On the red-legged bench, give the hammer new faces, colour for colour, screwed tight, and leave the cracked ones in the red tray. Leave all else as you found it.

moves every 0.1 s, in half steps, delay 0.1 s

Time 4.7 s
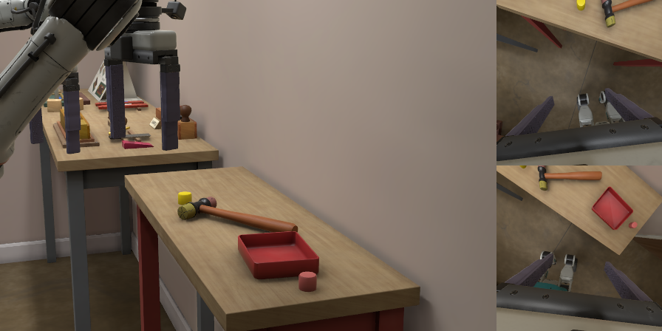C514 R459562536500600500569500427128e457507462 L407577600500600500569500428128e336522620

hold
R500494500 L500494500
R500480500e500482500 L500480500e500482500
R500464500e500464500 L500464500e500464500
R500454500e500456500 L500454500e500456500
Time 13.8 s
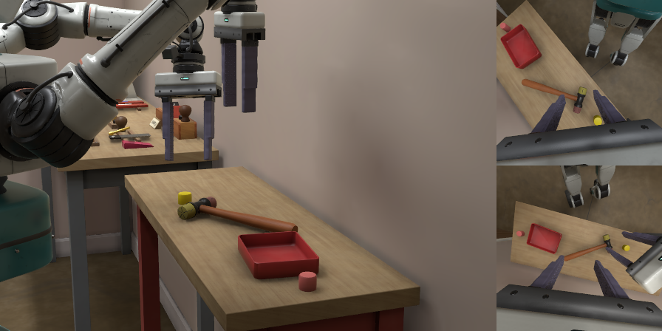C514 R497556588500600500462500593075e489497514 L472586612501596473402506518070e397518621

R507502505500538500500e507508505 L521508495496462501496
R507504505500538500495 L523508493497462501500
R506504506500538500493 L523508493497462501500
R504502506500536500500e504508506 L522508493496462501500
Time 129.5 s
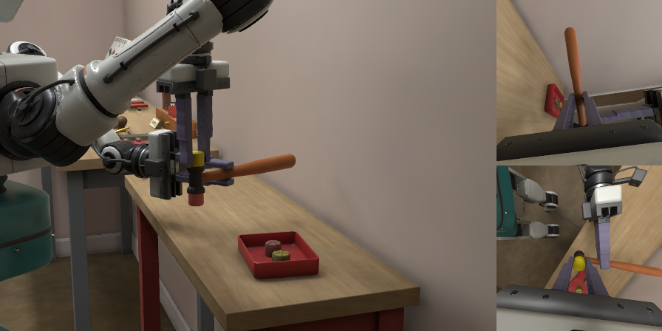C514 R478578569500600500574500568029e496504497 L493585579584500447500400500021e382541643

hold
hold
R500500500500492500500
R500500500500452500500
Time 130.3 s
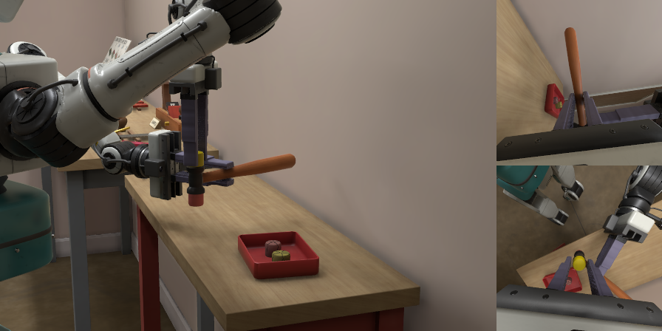C514 R478578569499600500517501599039e499508497 L493585579584500446500400500021e382541643

R500500500500390500500e511518504
R498500499500388500500
R500500500502388501500
R500500500502390501500e509520503
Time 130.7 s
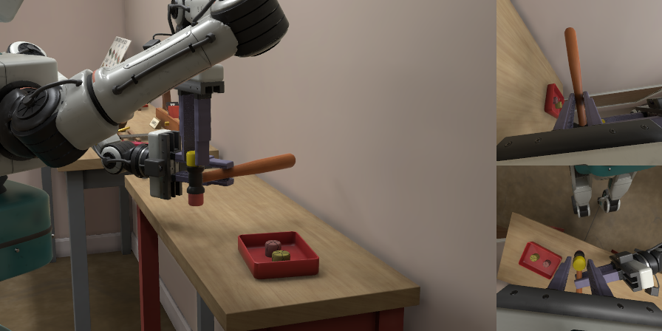C514 R478578569500600499438500578039e502513499 L493585579584500446500400500021e382541643

R500500500500390500500
R500500500500390500500
R500500500500390500500e508514503
R500500500500390500500
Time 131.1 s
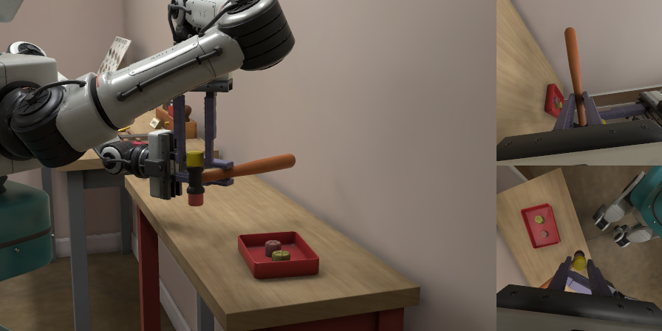C514 R478578569500600500400500507039e504517500 L493585579584500446500400500021e382541643

R498500499500390500500
R500500500500390500500e506516502
R500500500499388502500
R500500500499388502500
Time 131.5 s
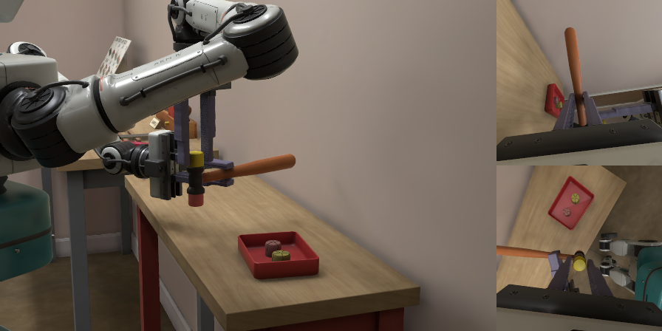C514 R478578569500600500428500430039e505520500 L493585579584500446500400500021e382541643

R500500500500390500500e507516505
R500500500500390500500
R498500499500390500500e505512504
R500500500500390500500
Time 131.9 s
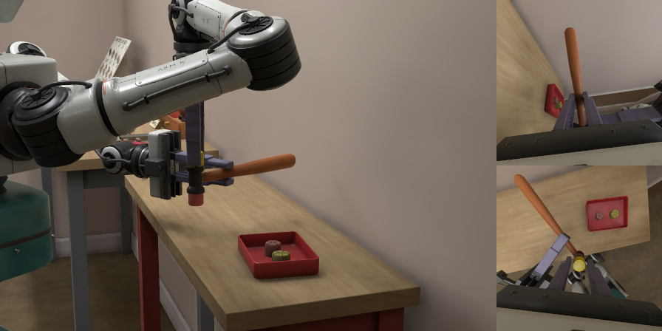C514 R478578569500600499504499400039e507524502 L493585579584500446500400500021e382541643

R500500500500396500500
R500500500500436500500
R500500500500478500500
hold
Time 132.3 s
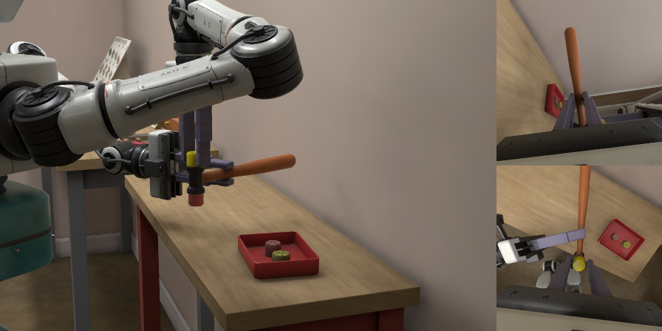C514 R478578569500600500559500420039e508527503 L493585579584500446500400500021e382541643

R498500499500500500461
hold
hold
hold
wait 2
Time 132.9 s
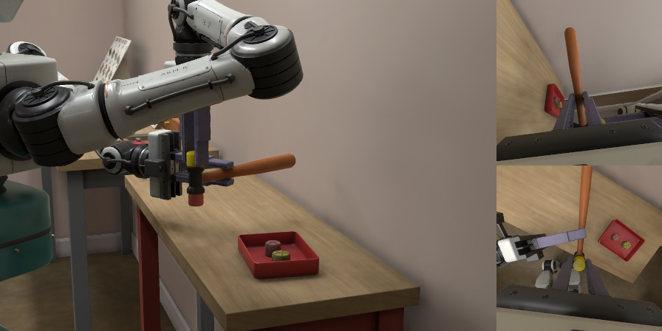C514 R478578569500600500560500420029e508527503 L493585579584500446500400500021e382541643

R500500500500508500500e497492497
R500500500500546500500e496486494
R500500500500588500500
R500500500500606500500
